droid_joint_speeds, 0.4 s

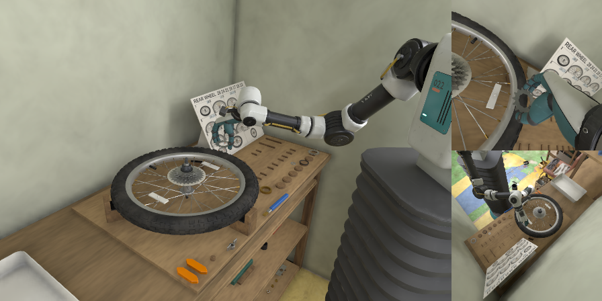R joints 12 35 92 6 -80 53, 466 -515 955, 1 0 -100, 61 -79 0, 58, tips 15 10 125, 24 84 126, 6 84 125, -10 43 56, -22 42 51. Torso joints 444. Base. Camera 554 583 1477, -8 -89 -45, -100 7 4

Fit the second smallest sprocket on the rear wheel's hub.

[0.48, -0.49, -0.20, -0.23, -0.04, -0.63, 0.55, 0.000, 0.000, 0.000, 0.000, 0.000, 0.000, 0.000, 0.000, 0.000, 0.000, 0.000, 0.000, 0.000, 0.000, 0.000, 0.000, 0.000, 0.000, 0.000]
